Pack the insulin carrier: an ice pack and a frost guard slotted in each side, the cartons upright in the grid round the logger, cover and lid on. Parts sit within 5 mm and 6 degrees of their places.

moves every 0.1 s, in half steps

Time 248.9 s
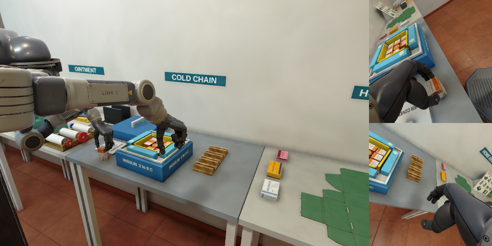C521 R489586408500600500573500568047t515516624i523578625m507578625r490540566l479539559e433521322 L394632494493598484408500540042t515481624i524424625m506425625r490460566l479461560e328604461

Lt499500500i500501500m500501500r500500501l501500500
Lt500498500i500503500m500504500r500500501
Lt500497500i500504500m500505500l500500501
Li500504500
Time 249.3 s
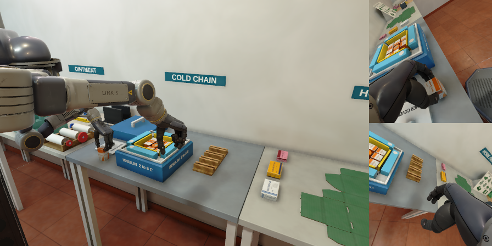C521 R489586408500600500573500568047t515516624i523578625m507578625r490540566l479539559e433521322 L394632494493598484408500540036t515479624i524428625m506428626r490460566l479461560e328604461

Lt500501500i500504500m500499500
Lt500496499i500501500m500502499
Lt501491499i500502500m500504499r500500498l500499498
Lt501487497i499503499m500506498r500500497l501500497
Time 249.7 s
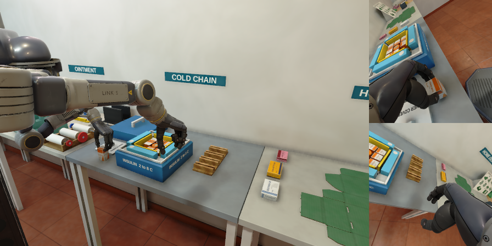C521 R489586408500600500573500568047t515516624i523578625m507578625r490540566l479539559e433521322 L394632494493598484408500540034t515478624i524428626m506429625r490460565l478461559e328604461

Lt501488498i499504499l501499497
Li499506499m500507498r500500497l501499497
Lr500500497
Ll500500498
L496496499t501488498i500505499r500500497l500500498
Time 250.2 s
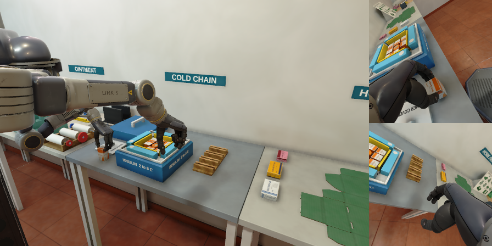C521 R489586408500600500573500568047t515516624i523578625m507578625r490540566l479539559e433521322 L394632494493598484408500540033t515477624i523429625m506429625r490460561l479460555e328604461

L498482502
L500464500r500499497l500499498
L506438499
L512418500
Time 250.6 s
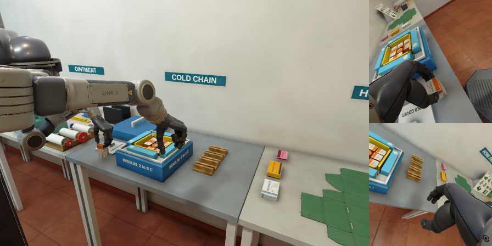C521 R489586408500600500573500568047t515516624i523578625m507578625r490540566l479539559e433521322 L395624494493599484408500540033t515477624i524429625m507429625r491459558l479459553e329605465

L527410498500502500500r499499498l500499498
L545412495
L566426493498504500500
L581444489498506500500e552476590
